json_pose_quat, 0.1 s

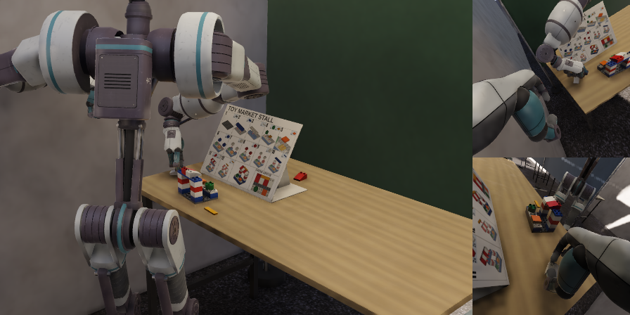R 591 34 34, 3 -13 -99, -100 -4 -2, 8, tips 25 37 133, 27 76 136, 9 55 80. L 560 315 241, -11 -6 -99, -68 73 3, 23, tips 24 -28 133, 25 -88 135, 8 -55 93. Base. Camera -1552 -538 826, 94 15 -32, 16 -99 0
{"right": {"position": [0.591, 0.034, 0.034], "rotation": [0.037, 0.720, -0.691, 0.054], "gripper": 0.008, "thumb": [0.025, 0.037, 0.133], "index": [0.027, 0.076, 0.136], "middle": [0.009, 0.055, 0.080]}, "left": {"position": [0.560, 0.315, 0.241], "rotation": [0.063, 0.365, -0.929, 0.008], "gripper": 0.023, "thumb": [0.024, -0.028, 0.133], "index": [0.025, -0.088, 0.135], "middle": [0.008, -0.055, 0.093]}, "base": [0.000, 0.000, 0.000]}

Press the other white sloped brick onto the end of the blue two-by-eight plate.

{"right": {"position": [0.588, 0.033, 0.046], "rotation": [0.039, 0.671, -0.739, 0.049], "gripper": 0.000, "thumb": [0.025, 0.047, 0.129], "index": [0.028, 0.067, 0.131], "middle": [0.009, 0.055, 0.079]}, "left": {"middle": [0.008, -0.055, 0.092]}}
